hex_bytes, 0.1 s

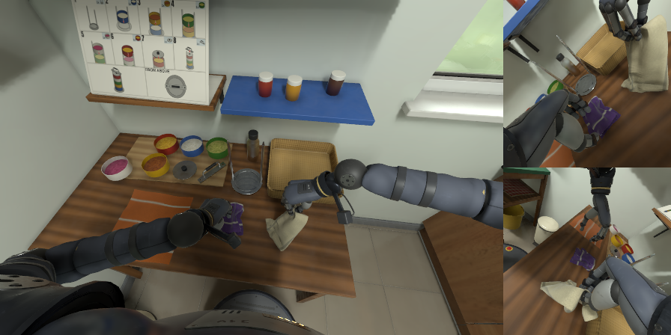R 128 571 272, 0 100 0, -99 0 13, 0, tips 14 35 125, 21 49 125, 4 49 125, -13 47 122, -28 49 109. L -89 599 246, 0 100 0, -33 0 -94, 42, tips 15 -18 125, 21 -75 126, 4 -76 126, -13 -76 122, -27 -78 110. Base. Head 8 52. Camera 751, 0 79 62, 100 0 0

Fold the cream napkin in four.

7FD77E84C800800800FFF8008008008008008008008008008008008008008008008008008008008008008F6800800800800800800800800800800800800800800800800800800800800
